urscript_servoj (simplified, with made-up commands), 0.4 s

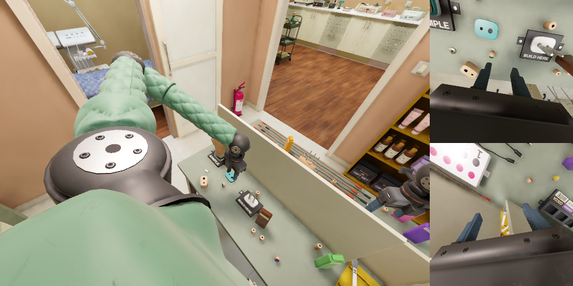R joints 96 34 -117 108 -92 66 -152, 715 -95 1083, 0 0 -100, 71 -71 0, 84. L joints 77 76 -116 130 65 -66 55, 456 391 966, -8 1 -100, -9 -100 0, 40. Torso joints 916. Base. Head 53 46. Camera 110 68 1676, 41 55 -72, 80 -60 0
right: servoj([1.6797, 0.6009, -2.0422, 1.8779, -1.6108, 1.1507, -2.6598])
right: rq_move(60)
left: servoj([1.3512, 1.3252, -2.0247, 2.2683, 1.1264, -1.1591, 0.9623])
left: rq_move(162)
set_torso([0.916])
set_base([0.000, 0.000, 0.0000])
set_head([0.9244, 0.8038])

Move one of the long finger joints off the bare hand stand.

right: servoj([1.6798, 0.6004, -2.0425, 1.8792, -1.6121, 1.1506, -2.6578])
left: servoj([1.3817, 1.1687, -1.9707, 2.2634, 1.1479, -1.2070, 1.1502])
set_base([0.000, 0.000, 0.0008])
set_head([0.9227, 0.8024])
